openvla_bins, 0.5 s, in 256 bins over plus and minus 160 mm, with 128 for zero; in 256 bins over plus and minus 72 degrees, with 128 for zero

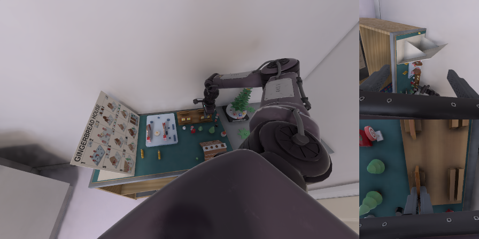R 182 -25 849, 0 62 79, -13 -78 61, 4. L -475 356 165, 3 -38 93, -9 -92 -37, 110. Base. Head -38 52. Camera 714, 0 -61 -79

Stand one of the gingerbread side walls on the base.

123 101 83 128 128 128 0 128 128 128 128 128 128 255 128 128 128 128 128
